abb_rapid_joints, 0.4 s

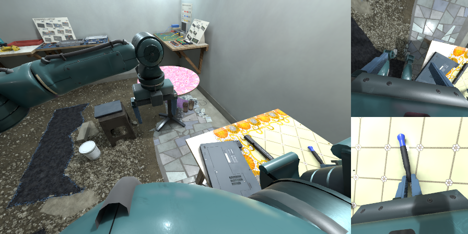R joints 104 124 -134 62 120 -40 -49, 77 -765 16, 36 -18 -91, -44 -90 0, 11. L joints 95 2 -83 86 95 -98 84, 410 -71 278, 0 0 -100, 0 -100 0, 110. Torso joints 379. Base. Head -20 45. Camera 106 -28 570, 66 -24 -71, -34 -94 0
T_ROB_R: MoveAbsJ [103.8,124.2,-133.7,62.3,119.8,-40.1,-49.0], vmax, fine, tool0;
T_ROB_R: g_MoveTo 11.2;
T_ROB_L: MoveAbsJ [95.2,2.4,-83.0,85.7,94.7,-97.6,83.9], vmax, fine, tool0;
T_ROB_L: g_MoveTo 110.0;
Set_torso [379.3];
Set_base [0.0,0.0,0.0];
Set_head [-20.1,44.9];

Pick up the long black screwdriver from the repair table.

T_ROB_R: MoveAbsJ [94.6,126.4,-123.4,69.1,118.7,-42.8,-45.7], vmax, fine, tool0;
T_ROB_R: g_MoveTo 0.3;
Set_base [0.0,0.1,0.0];
